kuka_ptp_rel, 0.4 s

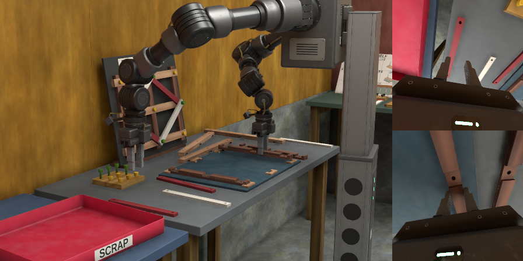R joints 61 11 -121 114 -68 -41 24, 264 -116 839, 0 0 -100, -19 -98 0, 29. L joints 86 58 -126 75 -52 7 -78, 482 561 932, 0 0 -100, -15 -99 0, 34. Torso joints 903. Base. Camera -352 2195 1432, 35 -91 -21, -93 -36 0

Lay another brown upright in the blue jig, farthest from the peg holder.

R: PTP_REL {A1 -1.17, A2 0.41, A3 -0.21, A4 -1.76, A5 1.59, A6 -0.59, A7 -2.53}
R: GRIP(0.0)
L: PTP_REL {A1 0.03, A2 0.02, A3 0.01, A4 0.08, A5 -0.03, A6 -0.06, A7 0.04}
